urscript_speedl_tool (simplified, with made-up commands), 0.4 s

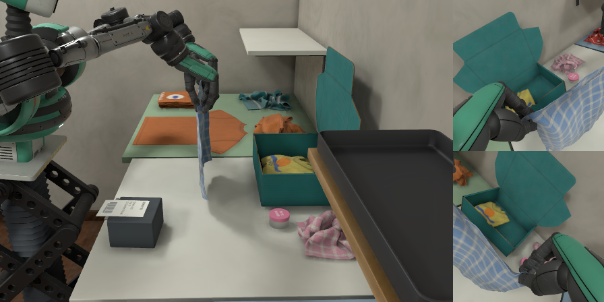R -61 311 1002, 0 100 5, 96 -1 26, 0, tips 15 38 125, 21 51 126, 5 50 126, -13 47 122, -28 48 109. L -68 323 1232, 1 96 -27, -98 7 21, 0, tips 15 -42 125, 22 -51 126, 8 -49 125, -12 -47 122, -28 -49 109. Base. Camera 1418, 0 40 92, 100 0 0

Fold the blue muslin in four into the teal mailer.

right: speedl(in_tool([0.001, -0.011, 0.008, 0.00, 0.08, -0.05]), a=5)
right: rq_move(255)
right: set_thumb([0.000, 0.000, 0.000])
right: set_index([0.000, 0.000, 0.000])
right: set_middle([0.000, 0.000, 0.000])
right: set_ring([0.000, 0.000, 0.000])
right: set_little([0.000, 0.000, 0.000])
left: speedl(in_tool([0.003, 0.013, -0.013, -0.03, -0.11, 0.01]), a=5)
left: rq_move(255)
left: set_thumb([0.000, 0.000, 0.000])
left: set_index([0.000, 0.000, 0.000])
left: set_middle([0.000, 0.000, 0.000])
left: set_ring([0.000, 0.000, 0.000])
left: set_little([0.000, 0.000, 0.000])
set_base([0.000, 0.000, 0.000])
